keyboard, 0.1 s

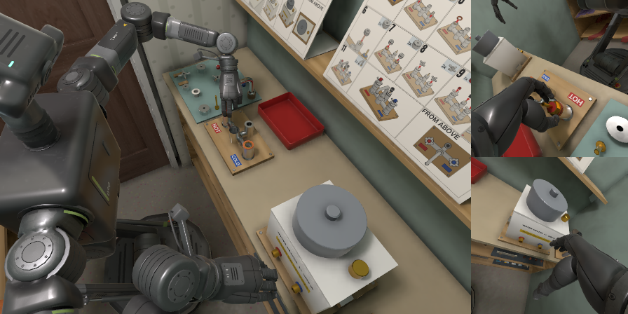R -4 598 114, 0 100 0, 99 0 17, 96, tips 15 -12 123, 21 106 124, 4 106 125, -13 107 122, -28 104 102. L -46 733 724, 0 100 0, -6 0 100, 37, tips 15 -21 124, 23 -72 125, 7 -73 126, -10 -40 66, -21 -39 59. Base. Camera 834, -2 82 57, 100 2 0

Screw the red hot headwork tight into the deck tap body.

L> a1 q11
